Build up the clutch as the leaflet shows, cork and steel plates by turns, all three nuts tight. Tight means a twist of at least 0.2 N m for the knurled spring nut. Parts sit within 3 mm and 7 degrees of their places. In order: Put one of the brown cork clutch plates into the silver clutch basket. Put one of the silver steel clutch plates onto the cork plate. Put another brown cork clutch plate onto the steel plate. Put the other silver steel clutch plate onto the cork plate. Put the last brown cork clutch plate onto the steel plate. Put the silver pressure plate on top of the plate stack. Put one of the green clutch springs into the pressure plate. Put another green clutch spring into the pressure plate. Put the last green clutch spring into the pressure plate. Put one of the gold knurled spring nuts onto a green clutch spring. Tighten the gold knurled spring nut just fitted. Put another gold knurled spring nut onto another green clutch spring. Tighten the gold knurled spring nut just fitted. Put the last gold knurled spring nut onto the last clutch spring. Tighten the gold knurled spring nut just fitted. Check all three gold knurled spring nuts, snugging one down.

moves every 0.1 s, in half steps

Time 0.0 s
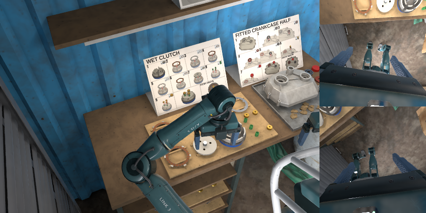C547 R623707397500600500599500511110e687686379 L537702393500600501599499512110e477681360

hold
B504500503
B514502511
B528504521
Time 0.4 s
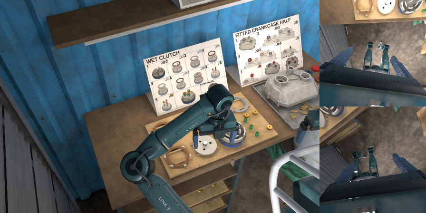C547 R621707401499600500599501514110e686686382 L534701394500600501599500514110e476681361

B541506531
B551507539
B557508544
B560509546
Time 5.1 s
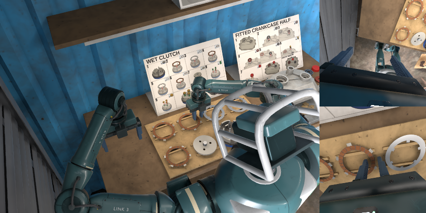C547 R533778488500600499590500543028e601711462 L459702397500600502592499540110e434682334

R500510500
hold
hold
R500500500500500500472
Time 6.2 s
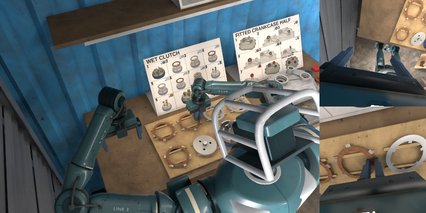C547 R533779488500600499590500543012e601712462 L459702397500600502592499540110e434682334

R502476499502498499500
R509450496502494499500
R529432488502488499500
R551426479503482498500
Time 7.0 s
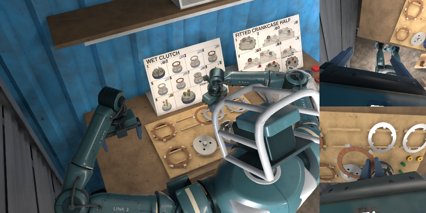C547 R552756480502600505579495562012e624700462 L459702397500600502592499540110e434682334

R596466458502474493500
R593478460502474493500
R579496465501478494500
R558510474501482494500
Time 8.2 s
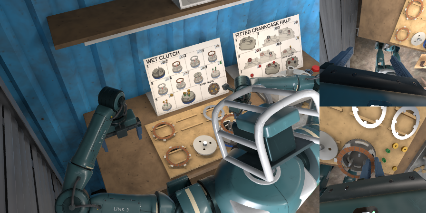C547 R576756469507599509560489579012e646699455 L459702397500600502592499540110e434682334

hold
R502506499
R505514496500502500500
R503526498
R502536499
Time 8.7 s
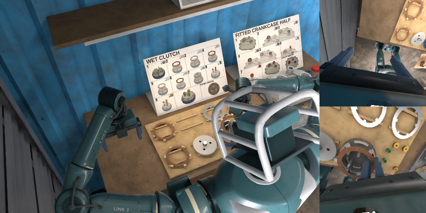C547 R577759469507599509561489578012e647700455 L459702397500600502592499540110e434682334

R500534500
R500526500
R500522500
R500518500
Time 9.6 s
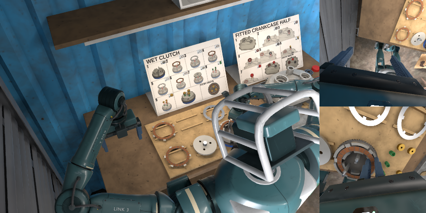C547 R577767469507599509561489578012e647704455 L459702397500600502592499540110e434682334

R500500500500500503507
hold
hold
hold
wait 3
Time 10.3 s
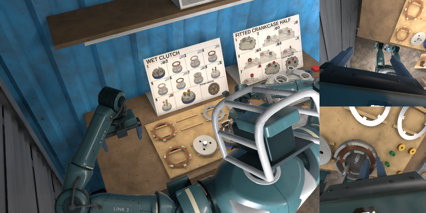C547 R577767469506599509561490578019e647704455 L459702397500600502592499540110e434682334

R500478500500500497508
R500454500
R498438501500502500500
R498436504500504503500
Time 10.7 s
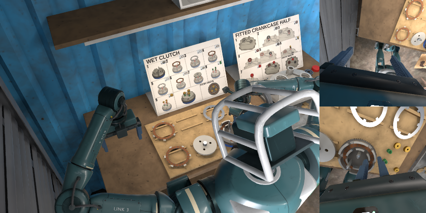C547 R577759469506599509562489578027e647701455 L459702397500600502592499540110e434682334

R496450511500510503500
R493468520498516501500
R485488536498522504500
R480506550496528505500
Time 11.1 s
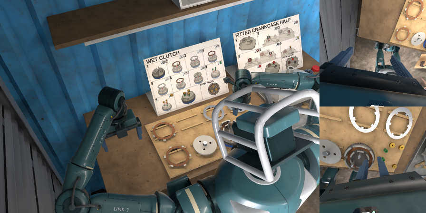C547 R575751474505600508570491571027e645698455 L459702397500600502592499540110e434682334

R477524560496532505500e468504514
R475538567496534505500
R473550571498534504500
R475558569498534504500
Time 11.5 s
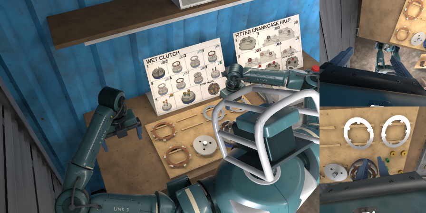C547 R569759488503600503586496551027e637701459 L459702397500600502592499540110e434682334

R477558563498532504500
R481554552498530504500
R487540535498522504500
R492526519500516503500
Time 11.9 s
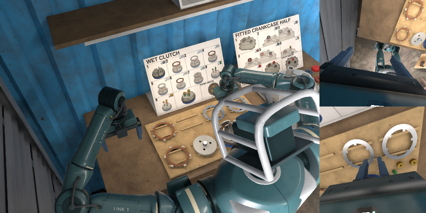C547 R565770499501600500595499532027e629707461 L459702397500600502592499540110e434682334

R496512508501508502500
R500506503
hold
R500500500
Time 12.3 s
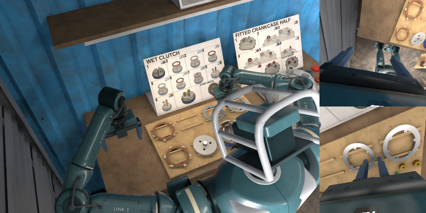C547 R565771500500600500596500528027e628707461 L459702397500600502592499540110e434682334

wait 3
R500508500500504500500
R500518500498506501500
R500528500
R500530500
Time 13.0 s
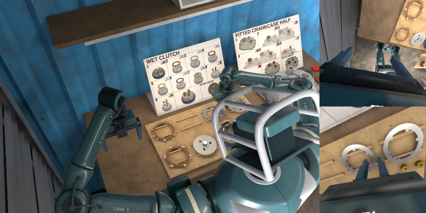C547 R565775500500600499597501526027e628709461 L459702397500600502592499540110e434682334

R500526500
R500518500
R502510499
hold
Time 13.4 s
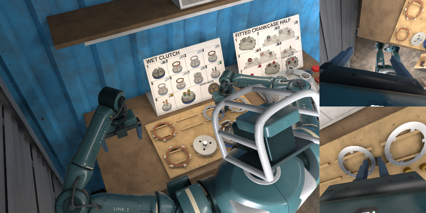C547 R565779500500600499597501526027e628711461 L459702397500600502592499540110e434682334

R500500500
hold
R500500500500500500473
hold
hold
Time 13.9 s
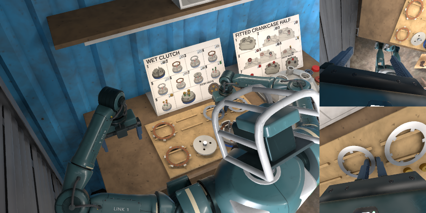C547 R565779500500600500597501526016e628711461 L459702397500600502592499540110e434682334

hold
hold
hold
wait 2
R500476500502498499500
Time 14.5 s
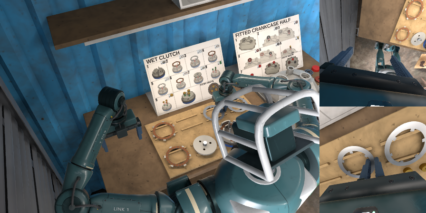C547 R565779500500600500597500526012e628711461 L459702397500600502592499540110e434682334

R500450497502494499500
R505424486502488499500
R509412476502482499500
R514414459502476496500
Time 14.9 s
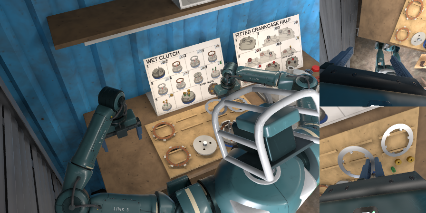C547 R566764497500600502594499534012e631705461 L459702397500600502592499540110e434682334

R521428444504470495500e536458488
R525444433505466494500
R526464428504464492500
R526482425502464493500
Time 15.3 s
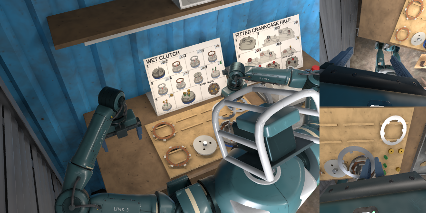C547 R571751481504600507581492559012e640698458 L459702397500600502592499540110e434682334

R526494428502464493500
R523506440502466493500
R518514454502472493500
R511518472501480494500
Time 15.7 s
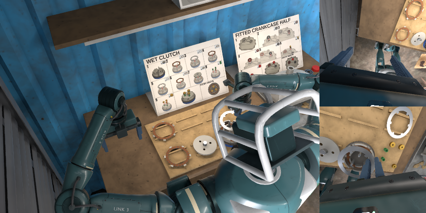C547 R576753470507599511565487575012e646698455 L459702397500600502592499540110e434682334

R503520488500488497500
R500514497
R499508498
hold
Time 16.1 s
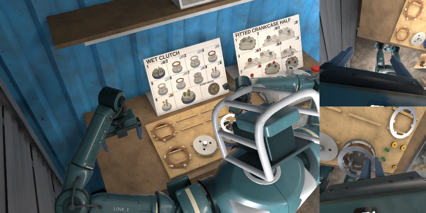C547 R576755469508599511562487577012e646699455 L459702397500600502592499540110e434682334

R500500500
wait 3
R500506500497500500500
R503514500
R502528499497498500500
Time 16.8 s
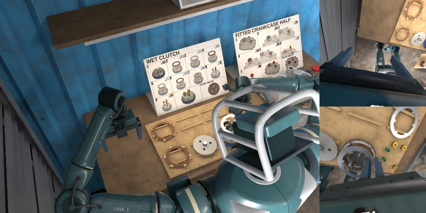C547 R576757469508599510562487577012e646700455 L459702397500600502592499540110e434682334

R500540500
R500540500
R500532500
R500524500
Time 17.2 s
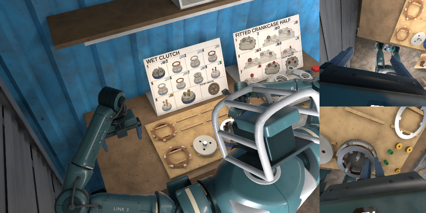C547 R577765469508599509562488578012e646703455 L459702397500600502592499540110e434682334

R500520500
hold
hold
hold
hold
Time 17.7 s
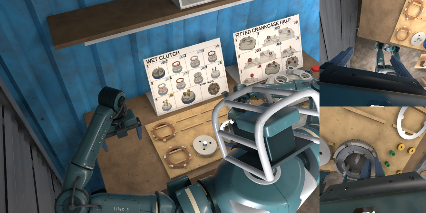C547 R577767469508599509562488578012e646704456 L459702397500600502592499540110e434682334

R500500500500500500515
R500500500500500500507
hold
hold
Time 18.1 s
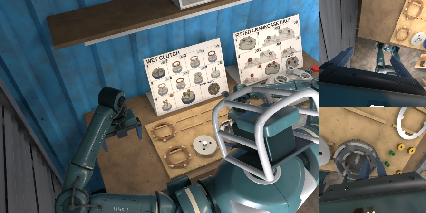C547 R577767469508599509562488578019e646704456 L459702397500600502592499540110e434682334

hold
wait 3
R500476500500500500508
R500452500
R497442500500502500500e499470498
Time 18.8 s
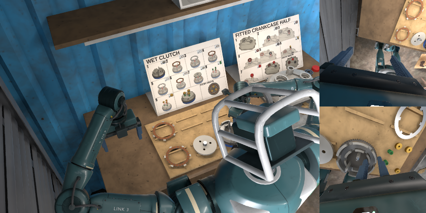C547 R577764469508599509562488578027e646702455 L459702397500600502592499540110e434682334

R495448496
R480462490498506501500
R460478480497508502500
R434496470498510504500
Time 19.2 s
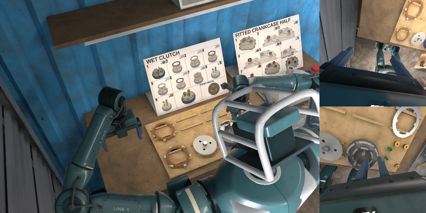C547 R572753467507599508565489575027e643698457 L459702397500600502592499540110e434682334

R413508458498512504500
R404518452496514505500
R401524452496514505500e404502520
R401530452496512505500e402506514
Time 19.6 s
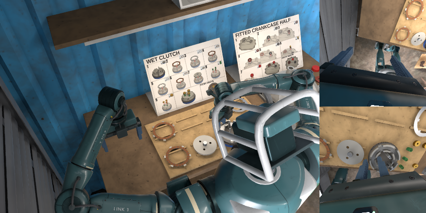C547 R552757457505600505572493569027e624698462 L459702397500600502592499540110e434682334

R401530452498512504500
R403534451498512504500
R404536452496512505500
R409538456496512505500
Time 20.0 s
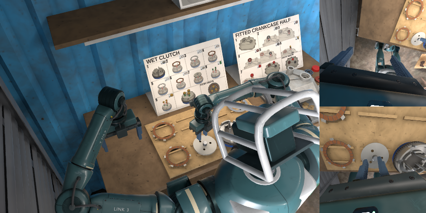C547 R534763448503600503578496563027e602702462 L459702397500600502592499540110e434682334

R417538460496512505500
R433532468498512504500
R454524479498510504500
R477514490
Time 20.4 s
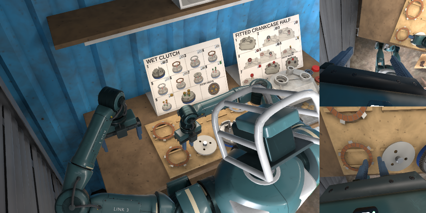C547 R517771440501600500583499555027e588707459 L459702397500600502592499540110e434682334

R493506498498502501500
hold
hold
hold
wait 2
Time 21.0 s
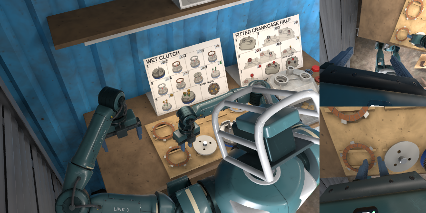C547 R516771439500600500584500554027e587708458 L459702397500600502592499540110e434682334

R500510500
R500518500501502502500
R500526500
R500530500
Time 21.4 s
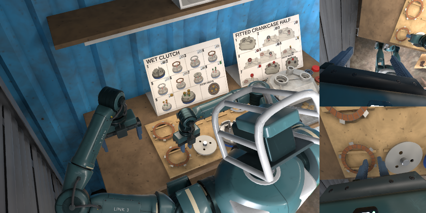C547 R516775439499600500584500554027e587710458 L459702397500600502592499540110e434682334

R500526500
R500518500
R500510500
hold
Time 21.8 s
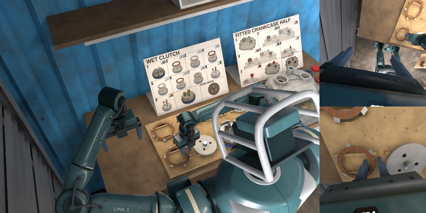C547 R516779439499600500584500554027e587712458 L459702397500600502592499540110e434682334

hold
hold
R500500500500500500473
hold
hold
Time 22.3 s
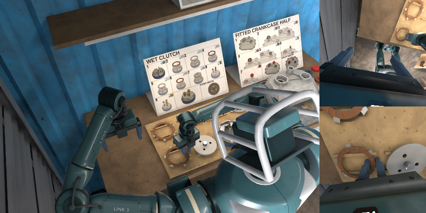C547 R516779439499600500584500554019e587712458 L459702397500600502592499540110e434682334

hold
hold
hold
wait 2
R503478500502498499500
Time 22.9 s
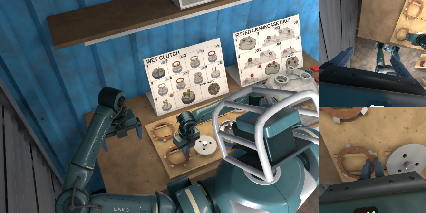C547 R516779439500600500584500554012e587712458 L459702397500600502592499540110e434682334

R509456506502496499500
R526444515502494499500
R548438524500490497500
R564440532500488497500
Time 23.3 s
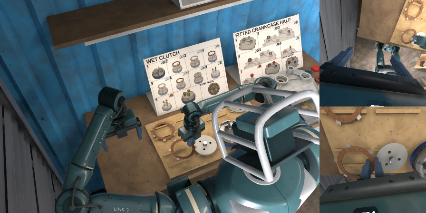C547 R523766443501600502581499559012e593706460 L459702397500600502592499540110e434682334

R577444539503488498500
R586454540503488498500
R587460542502488496500
R590464542502488496500
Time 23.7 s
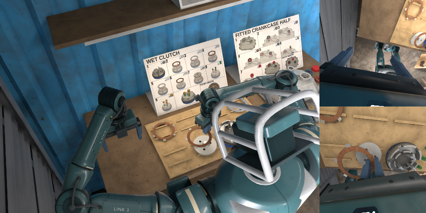C547 R541757452502600504575496566012e611700463 L459702397500600502592499540110e434682334

R592468546504488495500e592476493
R592474546504488495500
R592480546502488496500
R592486546502488496500
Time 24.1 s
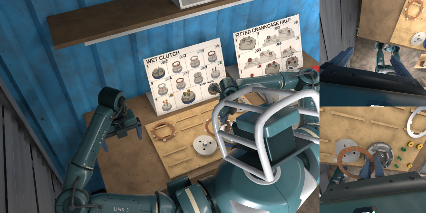C547 R561751462504600506569493572012e631697460 L459702397500600502592499540110e434682334

R588492544502488496500
R571504534502488496500
R555514526503490498500
R532524516503494498500
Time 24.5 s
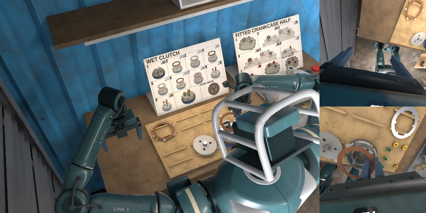C547 R576753469505600509562490578012e646699455 L459702397500600502592499540110e434682334

R513526508502496499500
R501518502
R500508500
hold
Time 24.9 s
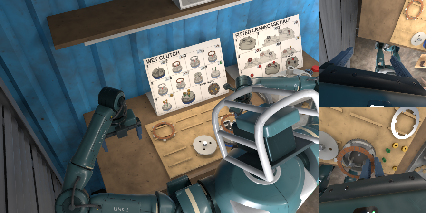C547 R576756469505599509561490578012e648700455 L459702397500600502592499540110e434682334

hold
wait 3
R500506500
R502514499
R502528499
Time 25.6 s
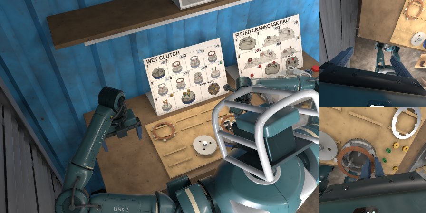C547 R577758469505599509561490578012e648701455 L459702397500600502592499540110e434682334

R500538500
R500536500
R500528500
R500522500
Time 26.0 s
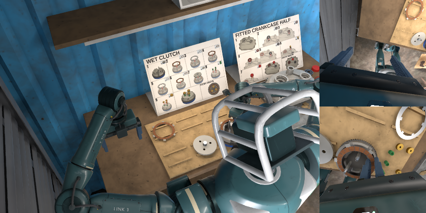C547 R577765469505599509561490578012e648704455 L459702397500600502592499540110e434682334

R500518500e498498501
R500510500e496496501
hold
hold
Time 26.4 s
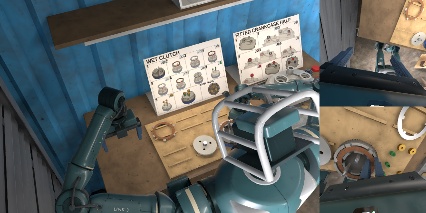C547 R576767469505599509561490578012e647704455 L459702397500600502592499540110e434682334

hold
L500500500
hold
R500502500499500498514
R500502500500500497507
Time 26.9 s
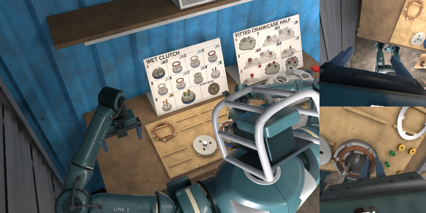C547 R577767469506599509561489578020e647704455 L459702397500600502592499540110e434682334

R500500500
hold
hold
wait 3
R500476500500500500513
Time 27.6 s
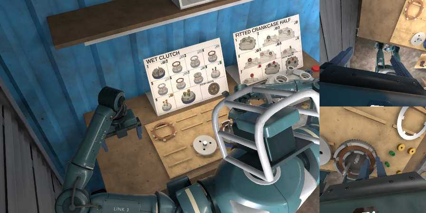C547 R577767469506599509561489578019e647704455 L459702397500600502592499540110e434682334

R500450500500504503500
R500428503501520504500
R499420506501540504500
R499434516502564506500
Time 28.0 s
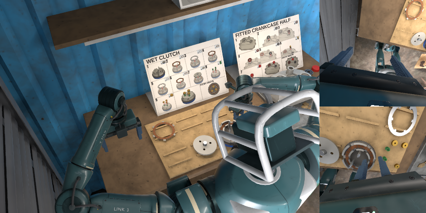C547 R577753470505599509573490568032e648699454 L459702397500600502592499540110e434682334

R500460523503584508500
R499482528502592509500e494488502
R498494534502594509500
R499506536502596509500
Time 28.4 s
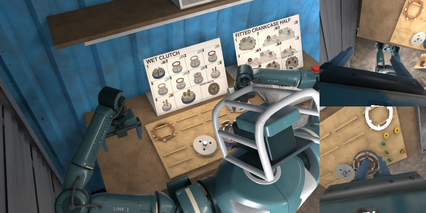C547 R576748476504600507599495509032e646697455 L459702397500600502592499540110e434682334

R499514536502596509500
R499518538503596508500
R499522538502596506500
R501528537502596506500e491504504
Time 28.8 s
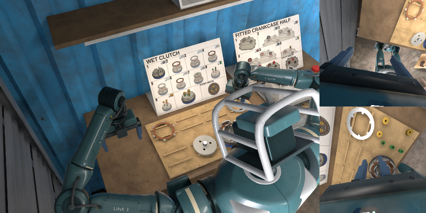C547 R576751483504600505586500448032e644699456 L459702397500600502592499540110e434682334

R501530537502594506500
R499530538500594507500
R499534538500596507500
R501534537501596504500
